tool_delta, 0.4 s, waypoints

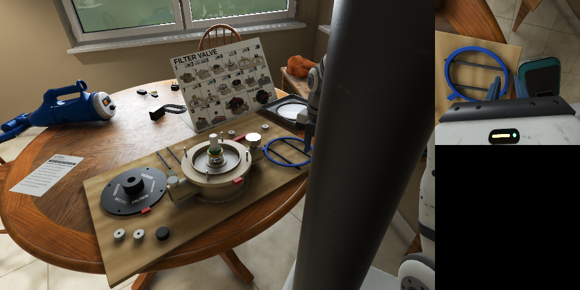R 244 475 610, -1 100 0, 74 1 -68, 30. Base. Camera 529, -6 57 82, 100 10 0

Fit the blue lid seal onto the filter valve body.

R497498514500500500500 B500500500
